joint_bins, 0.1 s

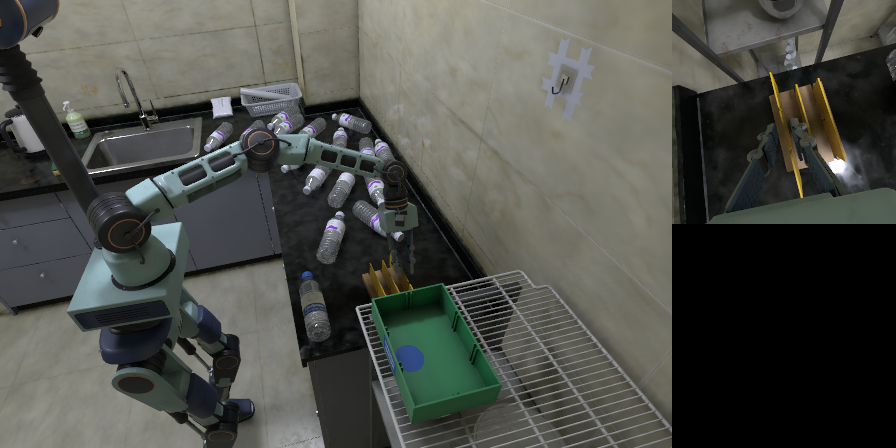R joints -30 80 -54 50 32 66 84, 700 6 100, 3 -41 -91, -100 -9 0, 24. Torso joints 434. Base. Camera 425 -744 941, 9 76 -65, 98 -17 -6

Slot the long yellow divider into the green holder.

128 130 129 127 128 126 129 44 128 128 128 128
